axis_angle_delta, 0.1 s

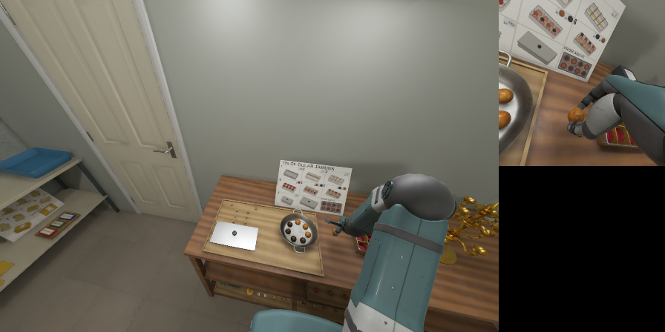R 558 -143 107, 0 11 -99, 89 -45 -5, 16, tips 15 25 124, 15 66 126, 7 44 70. Base. Camera 24 191 890, 76 16 -63, 21 -98 0

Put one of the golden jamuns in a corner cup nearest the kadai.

position: -0.4 -6.8 0.0; rotation: -0.04 0.00 -1.00 6.8; gripper: 0.1; thumb: 0.0 0.4 -0.1; index: 0.0 -0.3 -0.1; middle: 0.0 0.0 0.0
base: 0.0 0.0 0.0
